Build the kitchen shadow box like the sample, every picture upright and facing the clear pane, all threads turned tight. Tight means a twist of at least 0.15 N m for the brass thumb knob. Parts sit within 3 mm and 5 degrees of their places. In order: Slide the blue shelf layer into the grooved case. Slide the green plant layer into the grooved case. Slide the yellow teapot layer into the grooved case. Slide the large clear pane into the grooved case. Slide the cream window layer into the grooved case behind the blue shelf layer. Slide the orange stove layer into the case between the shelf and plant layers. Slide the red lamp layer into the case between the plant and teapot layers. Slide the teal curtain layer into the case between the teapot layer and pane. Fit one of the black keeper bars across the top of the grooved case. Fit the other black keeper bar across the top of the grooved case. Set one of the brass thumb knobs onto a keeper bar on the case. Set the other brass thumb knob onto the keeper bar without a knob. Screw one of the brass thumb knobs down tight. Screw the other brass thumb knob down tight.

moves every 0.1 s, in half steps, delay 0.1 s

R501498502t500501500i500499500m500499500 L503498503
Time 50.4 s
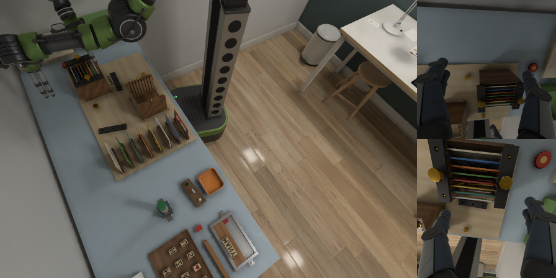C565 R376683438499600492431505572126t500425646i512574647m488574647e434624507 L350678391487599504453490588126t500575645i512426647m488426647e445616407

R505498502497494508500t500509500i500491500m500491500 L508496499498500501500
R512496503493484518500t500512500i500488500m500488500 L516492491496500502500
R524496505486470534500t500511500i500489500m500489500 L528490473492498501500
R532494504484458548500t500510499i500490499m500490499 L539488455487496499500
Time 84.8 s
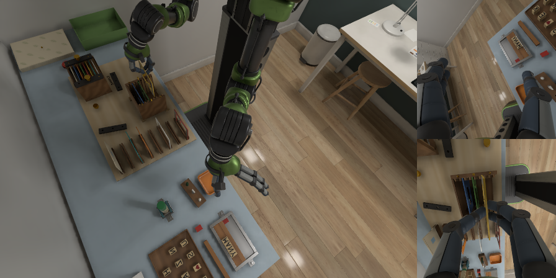C565 R448670404502599512584492553000t500493645i512508646m488508647e487650481 L536650279553571454419559500126t500575645i512426647m488426647e542650372

R500516500
R500514500
R504514498
R506514498
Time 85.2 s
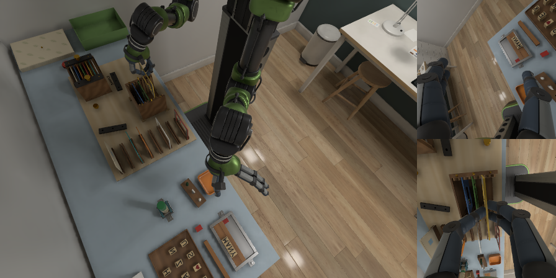C565 R448672404503599513584491554000t500493645i512508646m488508647e487650481 L536650279553571454419559500126t500575645i512426647m488426647e542650372

R504514498
R503516501
R499520507494500496500
R495528513491500493500
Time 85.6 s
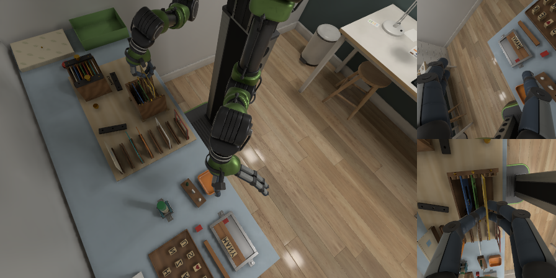C565 R448675403503599513584491554000t500493645i512508646m488508647e487650482 L536650279553571454419559500126t500575645i512426647m488426647e542650372

R492538517488500492500
R493550514489500494500
R496564510
R500576504
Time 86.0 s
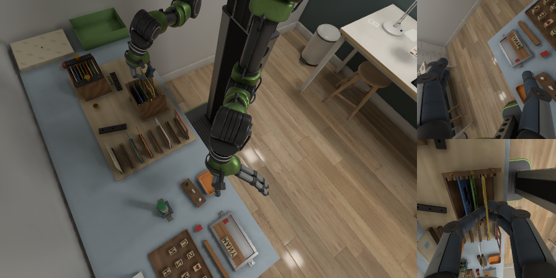C565 R447682405507600507583490554000t500493645i512508646m488508647e490649487 L536650279553571454419559500126t500575645i512426647m488426647e542650372

R501572502
R501560502
R501544502
R501530502
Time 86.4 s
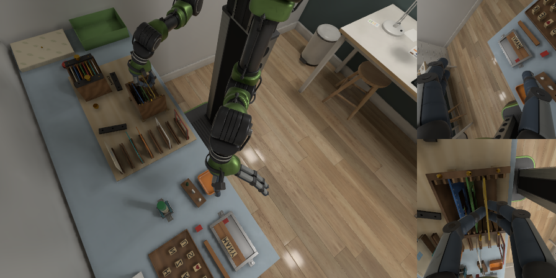C565 R447694405508600506583490555000t500493645i512508646m488507647e491648490 L536650279553571454419559500126t500575645i512426647m488426647e542650372

R501518502
hold
hold
hold
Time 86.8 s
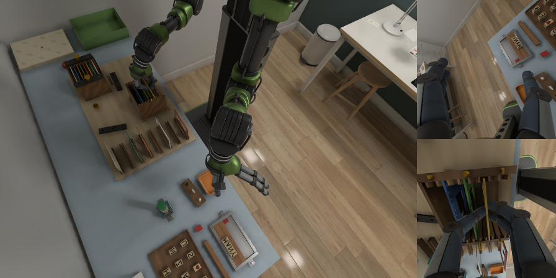C565 R447698405508600505583491555000t500493645i512508646m488507647e492648490 L536650279553571454419559500126t500575645i512426647m488426647e542650372

R501498502
hold
hold
R500498500
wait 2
Rt500505498i500495498m500495498
Rt500499500i500499500m500499500
Rt500498500i500501500m500501500
Rt500497500i500503500m500503500
Rt500497500i500504500m500504500
